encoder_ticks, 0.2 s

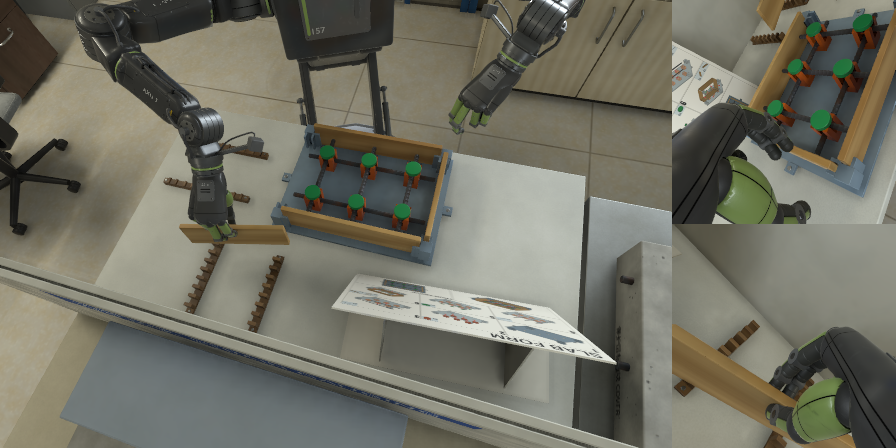R joints 117 54 -122 103 66 -57 68, 566 -286 146, 6 -1 -100, 99 -16 6, 7, tips 15 35 125, 23 58 126, 6 58 125, -9 41 58, -21 40 52. L joints 66 72 -45 116 104 -77 -19, 405 255 192, 1 0 -100, -49 87 0, 49, tips 15 -15 124, 24 -79 125, 6 -78 125, -10 -40 66, -22 -40 60. Torso joints 350. Base. Camera 976 -29 916, -45 -4 -89, 10 99 -9
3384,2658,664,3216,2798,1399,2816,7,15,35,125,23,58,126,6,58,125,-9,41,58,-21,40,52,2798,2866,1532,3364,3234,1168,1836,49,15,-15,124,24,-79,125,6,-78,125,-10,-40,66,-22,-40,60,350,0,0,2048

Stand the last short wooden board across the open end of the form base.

3412,2714,677,3289,2801,1431,2729,0,16,50,120,22,50,123,6,51,122,-10,42,57,-21,41,52,2798,2866,1532,3364,3233,1168,1836,49,15,-14,124,24,-79,125,6,-79,125,-10,-41,66,-22,-40,59,350,0,0,2048
